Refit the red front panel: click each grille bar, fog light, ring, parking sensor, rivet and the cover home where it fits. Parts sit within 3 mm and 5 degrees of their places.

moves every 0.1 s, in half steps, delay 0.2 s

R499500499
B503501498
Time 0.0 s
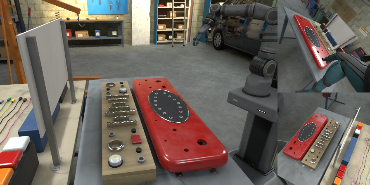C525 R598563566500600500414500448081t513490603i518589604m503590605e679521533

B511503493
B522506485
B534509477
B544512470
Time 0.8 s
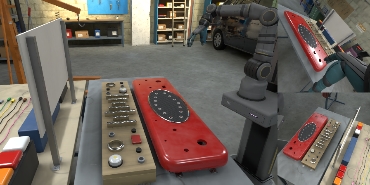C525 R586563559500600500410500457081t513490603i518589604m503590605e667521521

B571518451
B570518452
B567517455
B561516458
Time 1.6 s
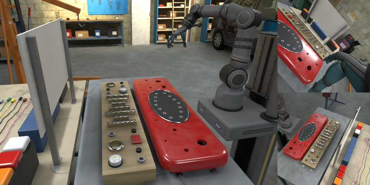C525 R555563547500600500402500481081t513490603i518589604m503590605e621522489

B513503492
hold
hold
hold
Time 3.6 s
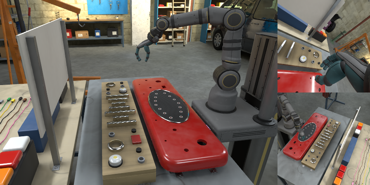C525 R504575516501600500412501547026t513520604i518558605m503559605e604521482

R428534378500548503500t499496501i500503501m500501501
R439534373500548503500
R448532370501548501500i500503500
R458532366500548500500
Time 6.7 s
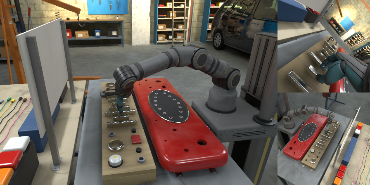C525 R481609437500600500484500599023t513522604i518557605m503557606e556554450

R501528501
R501518501
hold
R499502501
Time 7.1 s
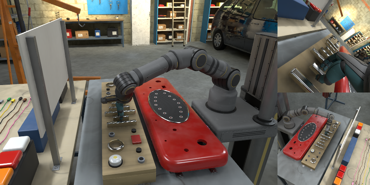C525 R481615437500600500484500599023t513522604i518557605m503557606e556555449

Rt500503500i500498500m500497500
Rt500505500i500495500m500494500
hold
Rt500504500i500495500m500494500
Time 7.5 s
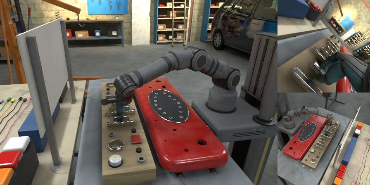C525 R481616437500600500484500599020t513523604i518556605m503556606e556555449

Rt500504500i500495500m500494500
Rt500499500i500495500m500499499
Rt500502499i500498499m500498499
Rt501508497i500496498m500497498
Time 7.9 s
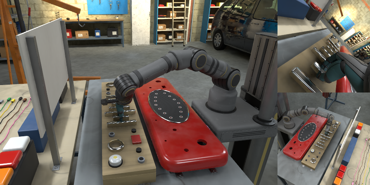C525 R481616437500600500484500599011t513526605i518550606m503550606e556555449

Rt501514495i499494497m500495498
Rt501515496i499493498
Rt501513496
Ri500492497
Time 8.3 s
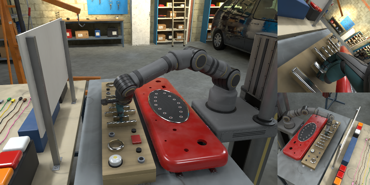C525 R481616437500600500484500599009t513528604i517550605m503550605e556555449

hold
Rm501495498
hold
hold
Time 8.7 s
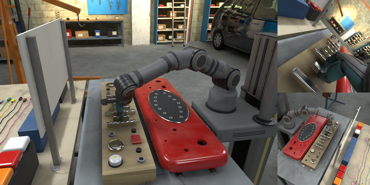C525 R481616437500600500484500599009t513528604i518550605m503550605e556555449

R501488501
R501478501
R500466503
R501458501
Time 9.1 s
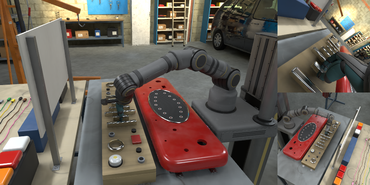C525 R481615437500600500484500599009t513528604i518550605m504550605e556555449

R511452503
R527448502
R561456503
R596466505
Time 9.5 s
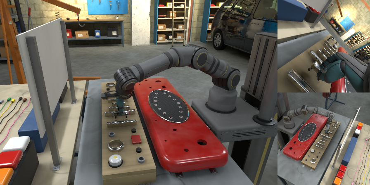C525 R483608437500600500483500599009t513528604i518550605m504550605e558552450

R626480504
R641490506
R647496506
R647500506501500499500
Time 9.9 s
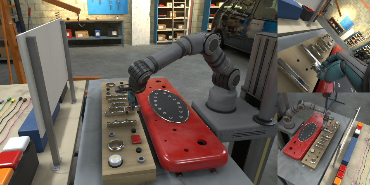C525 R499604437500600500483500599009t513528604i518550605m504550605e570537454

R647500506
R643500505
R631500505
R613500506501502499500
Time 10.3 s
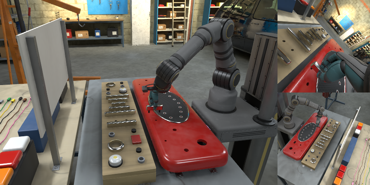C525 R520604438499600500483500599009t513528604i518550605m504550605e581529458

R585502505
R556504504
hold
hold
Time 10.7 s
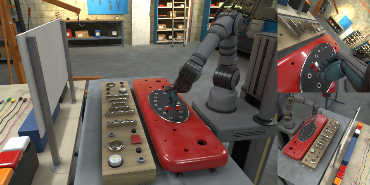C525 R538604438499600501484499599009t513528604i518550605m504550605e593523465

R503502500
hold
hold
hold
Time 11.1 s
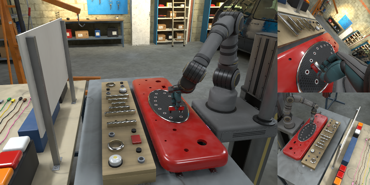C525 R540604438500600501484499599009t513528604i518550605m504550605e593523466

hold
R499500501
R499504499501498499500
R500510497501496499500
R500512494
R502514493501496499500
R502514493
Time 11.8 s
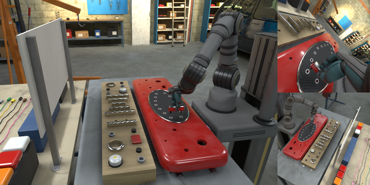C525 R540605438500600502483498598009t513528604i518550605m504550605e593523465

R500514494500496497500
R500512497
R499512501
R498512507
